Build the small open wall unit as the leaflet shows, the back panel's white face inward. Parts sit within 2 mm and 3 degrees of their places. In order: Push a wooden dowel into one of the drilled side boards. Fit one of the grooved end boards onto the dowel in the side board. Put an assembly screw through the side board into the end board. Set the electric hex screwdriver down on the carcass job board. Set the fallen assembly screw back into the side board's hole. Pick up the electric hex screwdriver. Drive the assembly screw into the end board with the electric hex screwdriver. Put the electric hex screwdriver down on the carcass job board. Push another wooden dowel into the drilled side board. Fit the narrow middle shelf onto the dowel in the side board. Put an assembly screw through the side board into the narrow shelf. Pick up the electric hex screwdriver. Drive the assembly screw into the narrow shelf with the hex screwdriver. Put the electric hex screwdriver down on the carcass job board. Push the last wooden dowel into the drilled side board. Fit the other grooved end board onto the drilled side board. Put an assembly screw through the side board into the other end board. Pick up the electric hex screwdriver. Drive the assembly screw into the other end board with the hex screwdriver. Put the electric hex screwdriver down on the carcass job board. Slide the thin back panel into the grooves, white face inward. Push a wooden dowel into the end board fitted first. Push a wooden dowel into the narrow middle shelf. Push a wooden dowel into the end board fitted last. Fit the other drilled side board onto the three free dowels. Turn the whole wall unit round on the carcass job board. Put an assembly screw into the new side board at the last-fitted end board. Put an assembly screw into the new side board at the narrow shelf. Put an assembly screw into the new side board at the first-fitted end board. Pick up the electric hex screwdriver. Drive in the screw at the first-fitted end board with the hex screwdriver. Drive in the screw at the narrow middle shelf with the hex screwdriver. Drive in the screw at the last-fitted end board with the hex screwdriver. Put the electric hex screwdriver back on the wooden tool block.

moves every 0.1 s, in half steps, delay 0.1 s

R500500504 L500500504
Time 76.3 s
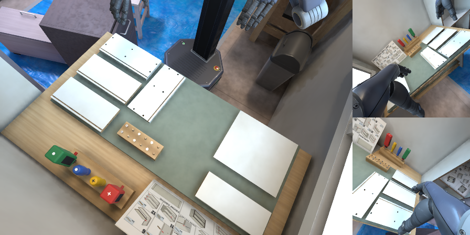C570 R471634394500600500435500424096t515488623i521606624m504606625r487607622l472604602e490640468 L568625390500600500565500576096t515512623i521394624m504394625r487393622l472396602e630635410

R500496504 L498494504
R500482504e507476495 L498480504e506492510
R498468504e506460497 L498468504e504480514
R500464504e506456497 L499464506e506476514
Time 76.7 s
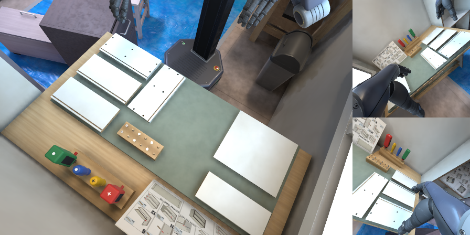C570 R471630394500600500435500424096t515488623i521606624m504606625r487607622l472604602e490636468 L568621390500600500565500576096t515512623i521394624m504394625r487393622l472396602e630631410

R500476504e506468497 L499472506e506484514
R500490504
hold
L498500504
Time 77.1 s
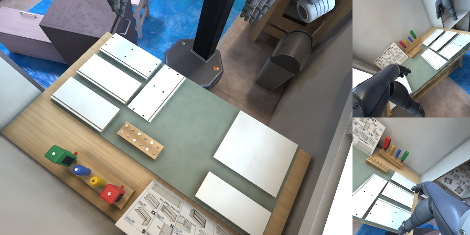C570 R471627394500600500435500424096t515488623i521606624m504606625r487607622l472604602e490633468 L568618390500600500565500576096t515512623i521394624m504394625r487393622l472396602e630627410

hold
hold
hold
hold
B501501500
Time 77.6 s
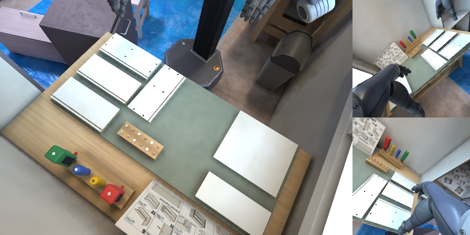C570 R471626394500600500435500424096t515488623i521606624m504606625r487607622l472604602e490633468 L568618390500600500565500576096t515512623i521394624m504394625r487393622l472396602e630627410

B502502501
B503502501
B504503501
B504504501
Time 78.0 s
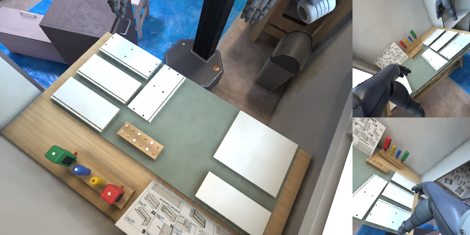C570 R471626392500600500435500424096t515488623i521606624m504606625r487607622l472604602e490633466 L568618388500600500565500576096t515512623i521394624m504394625r487393622l472396602e630627409

B505504501
B505504501
B506505502
B506505502
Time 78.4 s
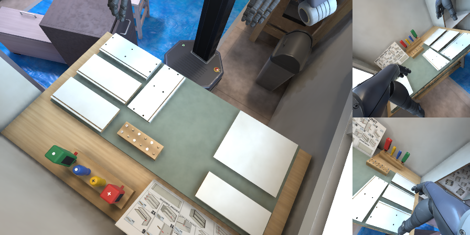C570 R471626389500600500435500424096t515488623i521606624m504606625r487607622l472604602e491633463 L569618385500600500565500576096t515512623i521394624m504394625r487393622l472396602e631627406

B507506502
B507506502
B508506502
B508506502
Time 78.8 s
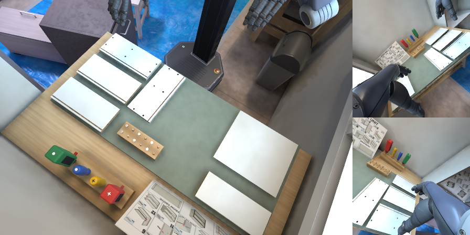C570 R472626384500600500436500423096t515488623i521606624m504606625r487607622l472604602e491633458 L570618381500600500564500577096t515512623i521394624m504394625r487393622l472396602e631627402

B508507502
B508507502
B508507502
B508507502
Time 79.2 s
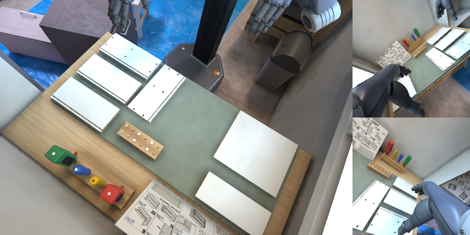C570 R473626379500600500436500423096t515488623i521606624m504606625r487607622l472604602e491633453 L570618377500600500564500577096t515512623i521394624m504394625r487393622l472396602e632627398

B508506502
B507506502
B507507502
B507507502
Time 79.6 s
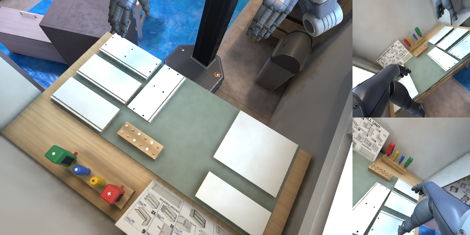C570 R473627373500600501437500422096t515488623i521606624m504606625r487607622l472604602e491633449 L571618372500600500563500578096t515512623i521394624m504394625r487393622l472396602e633627394

B507506501
B506506501
R498500508 B505506501
B504505500
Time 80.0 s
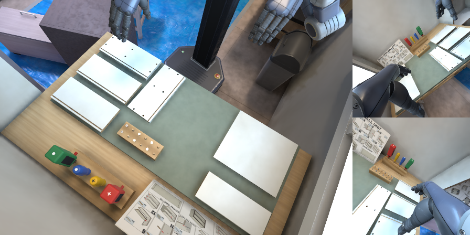C570 R474627370500600500437500422096t515488623i521606624m504606625r487607622l472604602e491633446 L572618369500600500563500578096t515512623i521394624m504394625r487393622l472396602e633627392

B504504500
B504504501
hold
B502502500
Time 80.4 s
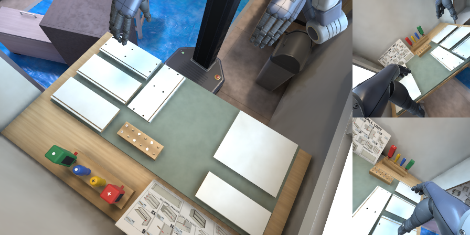C570 R475627367500600501437500422096t515488623i521606624m504606625r487607622l472604602e492634443 L573618366500600500562500578096t515512623i521394624m504394625r487393622l472396602e634627389

hold
hold
hold
R500500509 L500498509
